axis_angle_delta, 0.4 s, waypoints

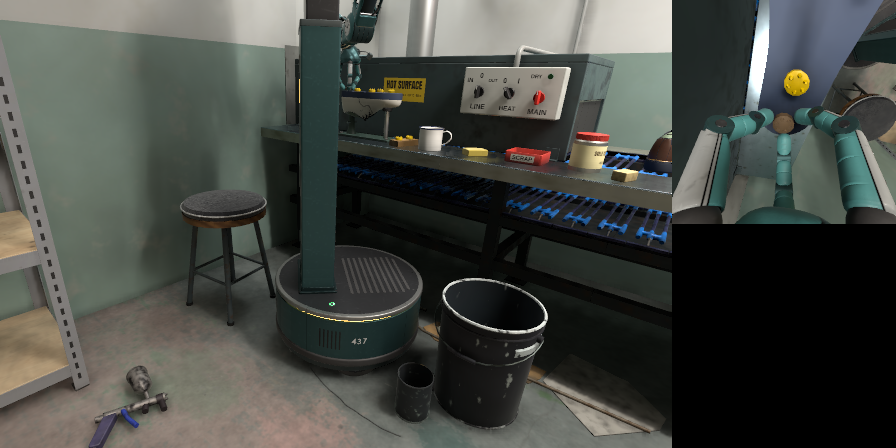R 44 507 885, -1 0 -100, -89 -46 1, 30, tips 0 -23 152, 20 12 152, -20 11 152. Base. Camera -197 -1219 910, 11 93 -35, 99 -11 3

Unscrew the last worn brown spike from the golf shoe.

position: 0.0 0.1 -0.1; rotation: -0.01 -0.01 -1.00 50.6; gripper: 2.1; thumb: 0.0 0.4 -0.2; index: -0.6 -0.3 -0.2; middle: 0.6 -0.3 -0.2
base: 0.0 0.0 0.0
